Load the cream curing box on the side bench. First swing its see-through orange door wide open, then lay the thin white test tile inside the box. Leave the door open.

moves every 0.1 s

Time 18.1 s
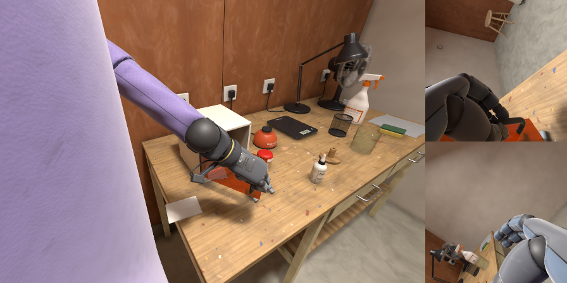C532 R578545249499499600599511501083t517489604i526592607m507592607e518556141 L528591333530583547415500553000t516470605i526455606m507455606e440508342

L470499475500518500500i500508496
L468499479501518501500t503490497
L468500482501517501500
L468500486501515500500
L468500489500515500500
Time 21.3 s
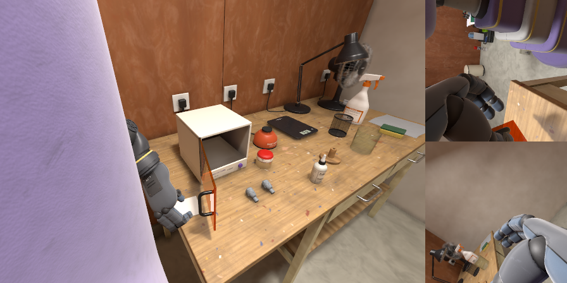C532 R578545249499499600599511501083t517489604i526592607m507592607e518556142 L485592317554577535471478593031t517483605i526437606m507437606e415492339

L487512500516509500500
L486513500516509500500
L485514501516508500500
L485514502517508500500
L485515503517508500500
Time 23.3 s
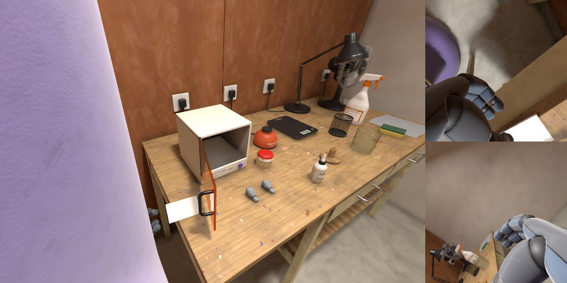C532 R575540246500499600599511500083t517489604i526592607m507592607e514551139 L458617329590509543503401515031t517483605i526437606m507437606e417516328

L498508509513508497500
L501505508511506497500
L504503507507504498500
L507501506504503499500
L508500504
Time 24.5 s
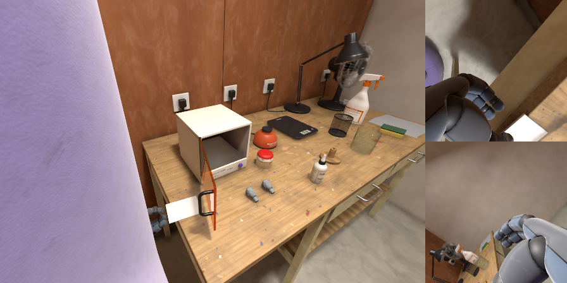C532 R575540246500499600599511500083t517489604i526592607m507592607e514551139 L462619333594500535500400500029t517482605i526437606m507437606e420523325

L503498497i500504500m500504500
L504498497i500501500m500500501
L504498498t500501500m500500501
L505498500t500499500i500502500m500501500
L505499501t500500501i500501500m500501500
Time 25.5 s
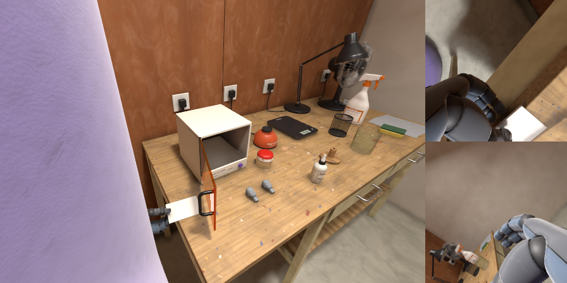C532 R575540246500499600599511500083t517489604i526592607m507592607e514551139 L466619333594500535500400500020t517477606i526442606m507442606e421523325

L504499501
L504498501
L504498501
L500499499
hold
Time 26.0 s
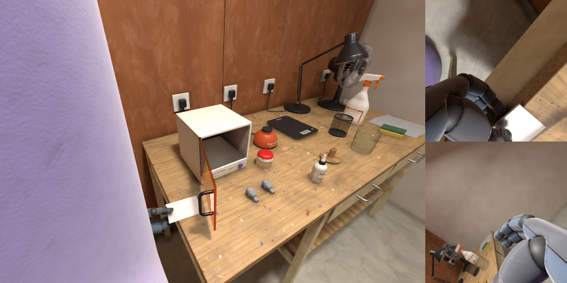C532 R575540246500499600599511500083t517489604i526592607m507592607e514551139 L468619334594500535500400500019t517477606i526442606m507442606e422523325

hold
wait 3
Lt500496500i500504500m500504500
hold
Lt500496500i500505500m500505500
Lt500496500i500505500m500505500
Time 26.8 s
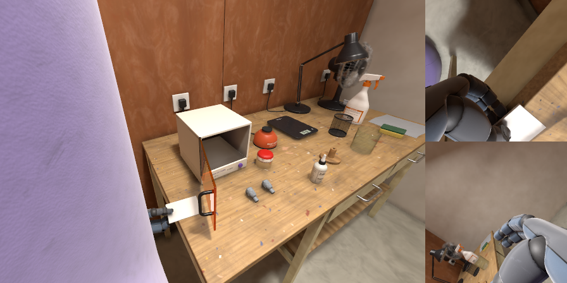C532 R575540246500499600599511500083t517489604i526592607m507592607e514551139 L468619334594500535500400500011t517473606i526447606m507447606e422523325

Lt500496500i500505500m500505500
Lt500496500i500505500m500505500
Lt500501500i500505500m500505500
Li500505500m500505500
Lt500498499i500500499m500499500
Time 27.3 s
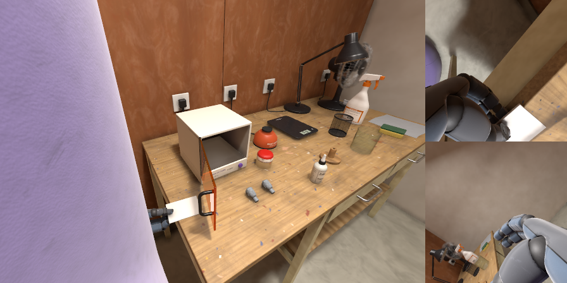C532 R575540246500499600599511500083t517489604i526592607m507592607e514551139 L468619334594500535500400500003t517472606i526454606m507454606e422523325

Lt500491498i500502498m500500499
L499498499t501486496i500505497m500502499
L499496499t501484495i500508496m500504498
L498493498t501486495i500509496
L498490498m500505498
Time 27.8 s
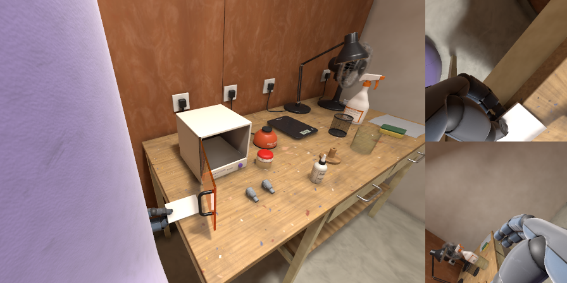C532 R575540246500499600599511500083t517489604i526592607m507592607e514551139 L467618334594500535500400500000t517467605i526454606m507454606e421522326

L497488498
L497489498i500510495
L498491498
L499494499
hold
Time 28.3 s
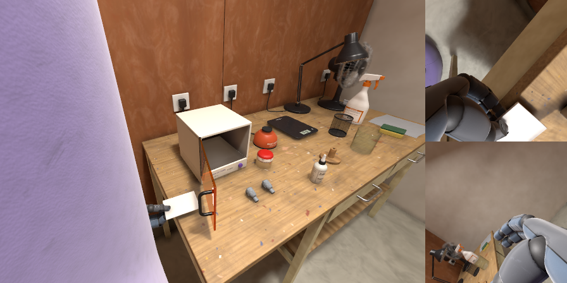C532 R575540246500499600599511500083t517489604i526592607m507592607e514551139 L466614333594500535500400500000t517467605i526454606m507454606e419518328

hold
L497495501501499500500
L492489503501497500500
L486481507502493499500
L481473510503490499500
L479465512503487499500
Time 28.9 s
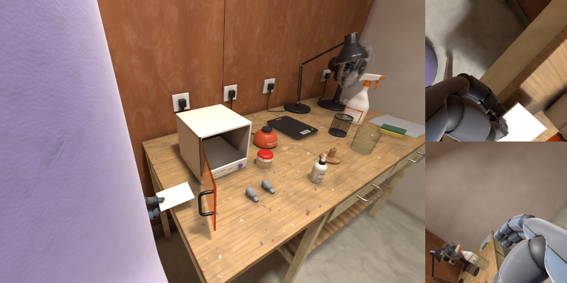C532 R575540246500499600599511500083t517489604i526592607m507592607e514551139 L461607337590499544500400498000t517467605i526454606m507454606e415512330

L479459513503484498500
L483456512503483498500
L489455510502483498500
L497454507501482497500
L504455505500482497500
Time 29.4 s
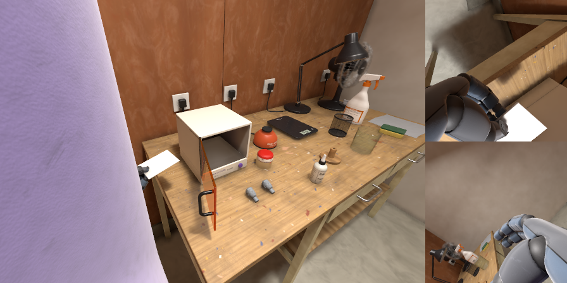C532 R575540246500499600599511500083t517489604i526592607m507592607e514551139 L453584344572495569498400494000t517467605i526454606m507454606e409495335

L513456502499483496500
L520457500498483496500
L527459497497483496500
L533462495496483497500
L539467493495484497500
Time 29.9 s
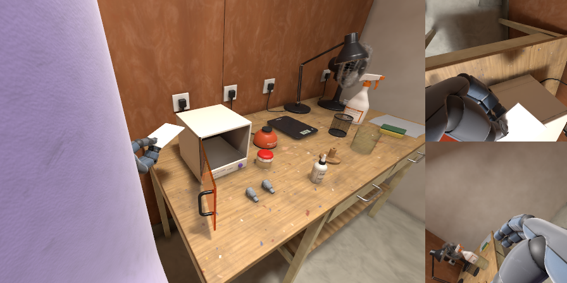C532 R575540246500499600599511500083t517489604i526592607m507592607e514551139 L465562345545496589494400498000t517468605i526454606m507454606e410486337

L544471492495485497500
L547476491494485497500
L549480491493486498500e537532506
L550485491493487498500
L551490492493487499500
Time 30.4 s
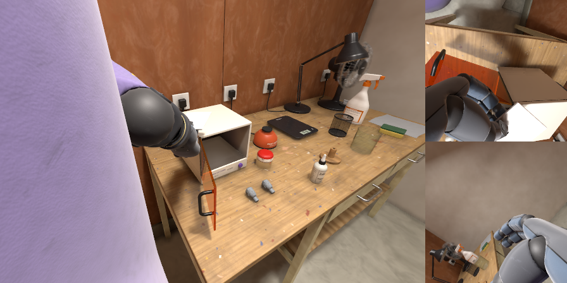C532 R575540246500499600599511500083t517489604i526592607m507592607e514551139 L490550341520506598489401508000t517468605i526454606m507454606e426501339

L551498493493486500500
L551504495493486500500
L549512498493487500500
L544520500494487501500
L537529504495487502500
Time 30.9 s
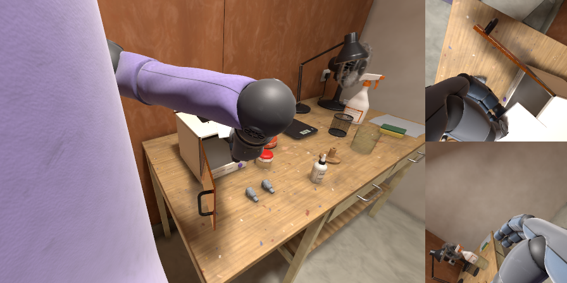C532 R575540246500499600599511500083t517489604i526592607m507592607e514551139 L516556339494519598488402518000t517468605i526454606m507454606e454516333

L529535508496488503500
L519541513497489503500
L510544516498490503500
L501546518499491503500
L495546519500492503500
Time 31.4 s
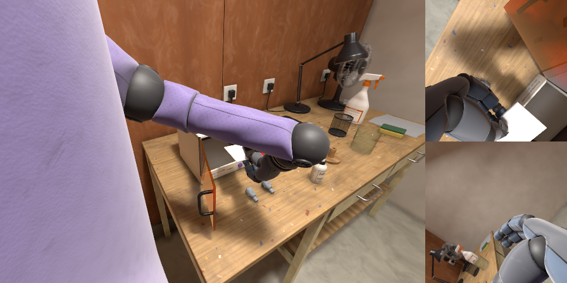C532 R575540246500499600599511500083t517489604i526592607m507592607e514551139 L525576345474523594490403521000t517468605i526454606m507454606e469524323

L492541518501494503500
L490534515502496503500
L492524510501497502500
L494515507501498500500
hold
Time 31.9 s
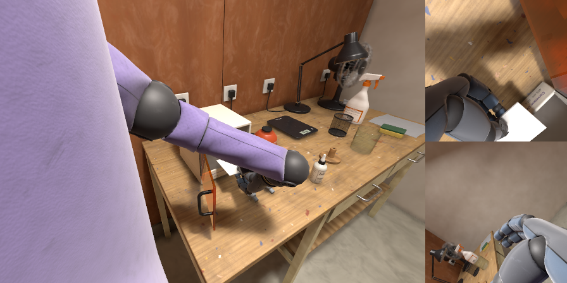C532 R575540246500499600599511500083t517489604i526592607m507592607e514551139 L521595353463519591493402518000t517468605i526454606m507454606e475528316

L498500500500500500500
hold
hold
L498500503
L494501507
